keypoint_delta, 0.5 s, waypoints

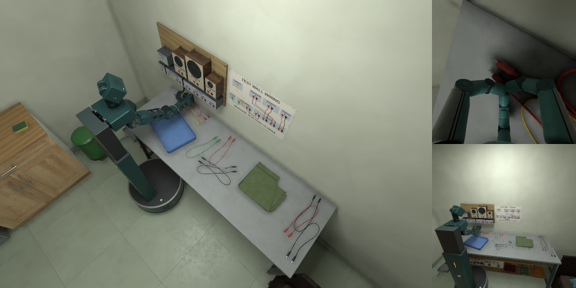R -359 1613 1448, -39 85 36, 63 53 -57, 2, tips 0 -6 133, 10 6 137, -9 5 137. Base. Camera 1620, 0 86 52, 100 0 0

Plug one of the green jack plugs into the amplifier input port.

R497467500503502498497497503t500505497i487493490m513493490 B500500500
